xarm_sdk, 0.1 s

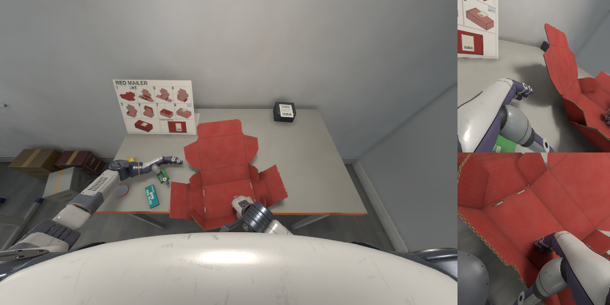R 260 -48 809, -20 -8 -98, 90 38 -21, 96, tips 15 -14 122, 21 104 125, 4 103 125, -13 107 121, -28 104 103. L 457 265 834, -32 -82 -47, -92 38 -4, 96, tips 15 13 123, 21 -105 124, 4 -106 125, -12 -107 122, -28 -105 102. Base. Head 0 56. Camera 119 0 1497, 56 0 -83, 0 -100 0
right.set_servo_cartesian([260.2, -47.8, 809.3, -167.6, -0.1, 113.0])
right.set_gripper_position(850)
right.move_thumb(15.2, -14.3, 122.2)
right.move_index(21.4, 104.2, 124.8)
right.move_middle(4.0, 103.2, 125.2)
right.move_ring(-12.7, 106.7, 121.5)
right.move_little(-28.2, 103.6, 102.7)
left.set_servo_cartesian([456.7, 264.8, 833.8, -175.6, -62.1, -116.3])
left.set_gripper_position(850)
left.move_thumb(15.1, 12.6, 122.9)
left.move_index(20.9, -105.4, 124.3)
left.move_middle(4.0, -106.2, 125.0)
left.move_ring(-12.4, -106.9, 121.9)
left.move_little(-28.0, -104.8, 101.9)
base.move(0.0, 0.0, 0.0)
head.move(0.0, 55.9)

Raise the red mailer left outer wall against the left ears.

right.set_servo_cartesian([258.9, -49.2, 802.2, -166.1, -0.2, 113.1])
right.move_thumb(15.2, -9.3, 123.2)
right.move_index(21.5, 106.1, 124.5)
right.move_middle(4.0, 110.2, 125.2)
right.move_ring(-12.7, 106.9, 121.1)
right.move_little(-28.4, 105.1, 102.3)
left.set_servo_cartesian([457.7, 260.8, 832.8, -175.8, -62.1, -116.0])
left.move_thumb(14.9, 12.6, 123.2)
left.move_index(20.9, -105.6, 124.5)
left.move_middle(3.9, -106.1, 125.0)
left.move_little(-28.0, -105.4, 101.7)
base.move(0.0, 0.1, 0.0)
head.move(-0.1, 55.9)
